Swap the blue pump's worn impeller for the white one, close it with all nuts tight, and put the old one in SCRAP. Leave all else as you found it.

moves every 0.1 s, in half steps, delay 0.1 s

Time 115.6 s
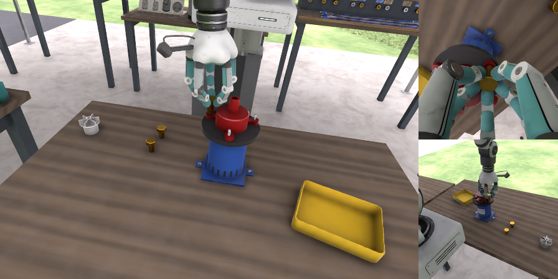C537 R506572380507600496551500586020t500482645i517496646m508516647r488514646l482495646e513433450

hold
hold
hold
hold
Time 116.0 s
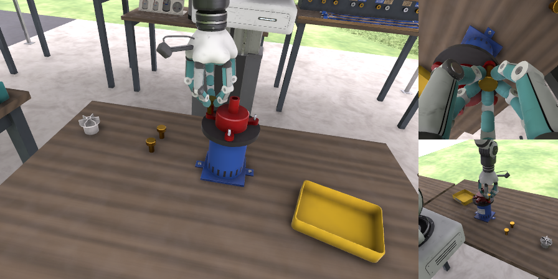C537 R506572380507600496551500586021t500482645i518495646m509516647r489514647l482495646e513433450

hold
R498494502t500507497i487504493m494487493r509491493l510503495
R498490502t500502500i497501499m499497499r502498499l503501499
R498478502500510500500t500499500i501500500m501500500r500501500l499500500
R498470502502526500500
R498478504504560500500t500499499i500500499m500500499r499500499
R500494502506590498500t500497500i502499500m502503500r498503500l497498500
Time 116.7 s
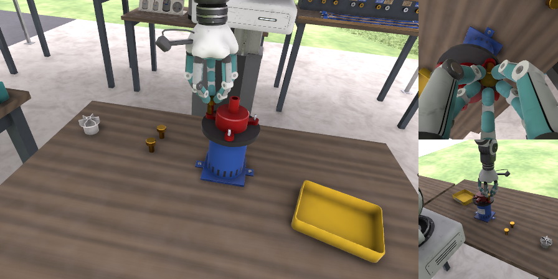C537 R506568380507600496563499577022t500481646i519495646m510516647r489515647l481495646e513432453

R500500502508602496500t500496501i503498501m504504500r497504500l496498500
R498500502508604496500i503498501
R498498502508606496500m502501500
R498498502506606496500i502499500m501500500
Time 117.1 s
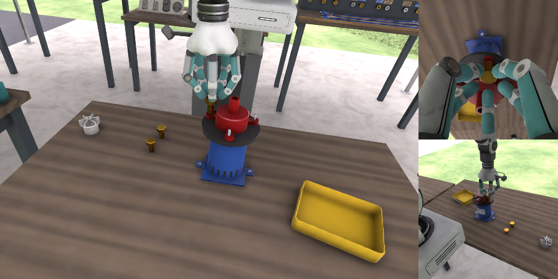C537 R506568380506600496599494512031t500477646i521493646m513520647r486519647l478493646e513432453

R498498504506604496500l499499500
R498498504508604496500
R498498502508606496500
R500498502506606496500
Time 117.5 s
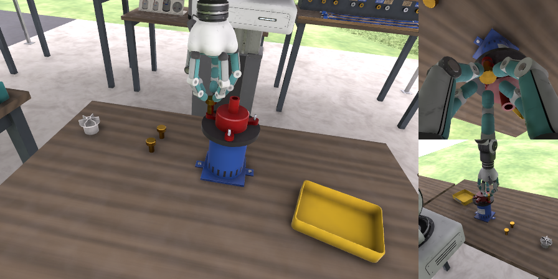C537 R506568380506600497578493437032t500476647i523493646m514520647r486519647l477493646e513432453

R500498502506606496500
R498498502508606496500
R498498502508604496500
R498498502506604496500
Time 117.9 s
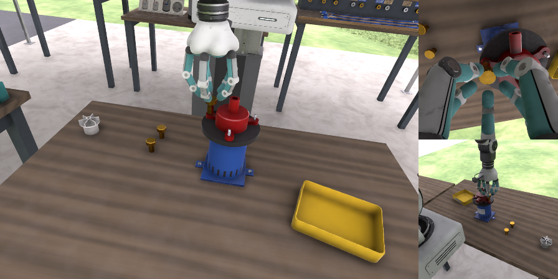C537 R506568380507600497509496400032t500476647i523493646m514519647r486519647l477493646e513432453

R498498502506606496500
R498498502508606496500
R498498502508604496500
R498498502506604496500
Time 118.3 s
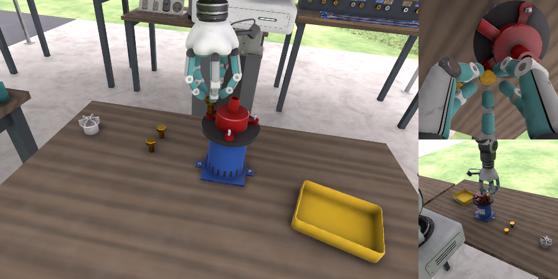C537 R506568380507600497435502424032t500476647i523493646m514519647r486519647l477493646e513432453

R498498504506606496500
R500498504508606496500
R500498502508606496500
R498500502506606496500
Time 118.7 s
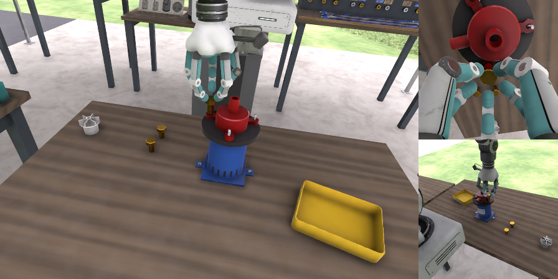C537 R506567380507600497402507483032t500476647i523493646m514519647r486519647l477493646e513432453

R498498502506604498500
R498498502508604496500
R500498502508606496500
R498498502506606496500
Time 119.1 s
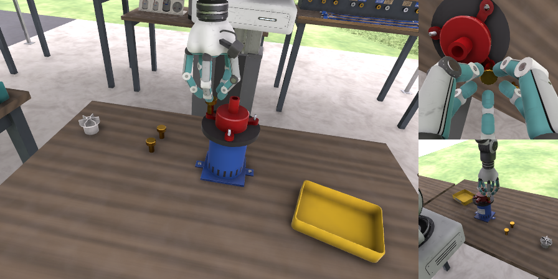C537 R506568380507600496419508559032t500476647i523493646m514519647r486519647l477493646e513432453

R498498502506604498500
R498506504506582498500
R500516502504550498500
R498518502502522498500
